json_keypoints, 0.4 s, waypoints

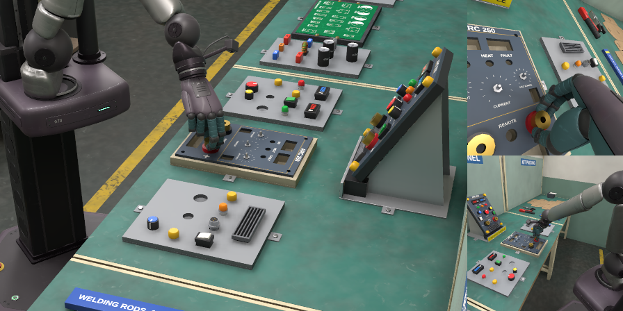R 523 166 49, -1 1 -100, 98 -19 -1, 19, tips 15 28 124, 24 63 125, 6 62 125, -10 42 56, -22 42 51. Base. Camera 1745 -599 870, -71 48 -51, 56 83 0
{"arm": {"points": [523.7, 164.8, 169.1, 503.3, 170.1, 49.3, 541.9, 162.7, 48.9], "thumb": [15.1, 28.4, 124.3], "index": [23.7, 63.1, 125.4], "middle": [6.1, 62.2, 124.8], "ring": [-9.9, 42.4, 55.7], "little": [-21.9, 41.9, 50.8]}, "base": [0.0, 0.0, 0.000]}

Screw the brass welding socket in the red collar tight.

{"arm": {"points": [522.0, 166.6, 170.5, 516.4, 177.8, 50.5, 528.0, 155.9, 50.5], "thumb": [17.6, 51.0, 117.2], "index": [22.0, 51.8, 121.7], "middle": [5.7, 51.4, 120.2], "ring": [-10.1, 42.7, 55.7], "little": [-21.2, 41.1, 51.2]}}
